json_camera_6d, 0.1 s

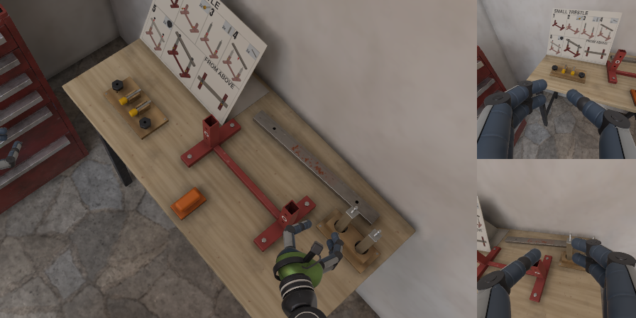R 166 154 983, 47 -47 75, 83 52 -20, 42, tips 0 -30 146, 12 29 147, -12 29 147. L -536 -42 1113, 46 -53 71, 83 54 -13, 27, tips 0 23 145, 12 -21 146, -12 -21 146. Base. Camera 1270, 4 -41 -91
{"right": {"position": [0.166, 0.154, 0.983], "rotation": [0.295, -0.718, -0.631, 0.833, 0.517, -0.199], "gripper": 0.042, "thumb": [0.000, -0.030, 0.146], "index": [0.012, 0.029, 0.147], "middle": [-0.012, 0.029, 0.147]}, "left": {"position": [-0.536, -0.042, 1.113], "rotation": [0.316, -0.650, -0.691, 0.828, 0.545, -0.133], "gripper": 0.027, "thumb": [0.000, 0.023, 0.145], "index": [0.012, -0.021, 0.146], "middle": [-0.012, -0.021, 0.146]}, "base": [0.000, 0.000, 0.000]}

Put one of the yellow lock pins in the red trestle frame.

{"right": {"position": [0.166, 0.155, 0.981], "rotation": [0.296, -0.718, -0.630, 0.833, 0.517, -0.198], "gripper": 0.042, "thumb": [0.000, -0.030, 0.145], "index": [0.012, 0.030, 0.147], "middle": [-0.012, 0.029, 0.147]}, "left": {"position": [-0.536, -0.041, 1.112], "rotation": [0.316, -0.649, -0.692, 0.828, 0.545, -0.133], "gripper": 0.027, "thumb": [0.000, 0.023, 0.145], "index": [0.012, -0.022, 0.146], "middle": [-0.012, -0.022, 0.146]}, "base": [0.007, 0.004, -0.011]}
